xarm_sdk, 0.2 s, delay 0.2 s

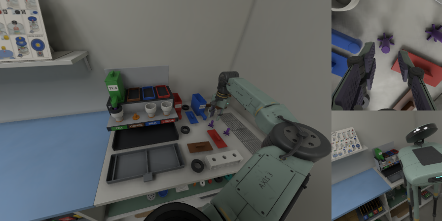R 825 -158 90, 0 0 -100, -63 -78 0, 34. Base. Head 13 38. Camera 240 20 547, 77 18 -62, 23 -97 0
arm.set_servo_cartesian([824.7, -158.4, 90.2, -179.9, -0.1, -38.9])
arm.set_gripper_position(241)
base.move(0.0, 0.0, 0.0)
head.move(13.4, 38.0)

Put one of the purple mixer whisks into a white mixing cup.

arm.set_servo_cartesian([824.6, -156.7, 80.0, -179.9, -0.2, -38.7])
base.move(0.1, -0.1, 0.0)
head.move(13.5, 38.0)
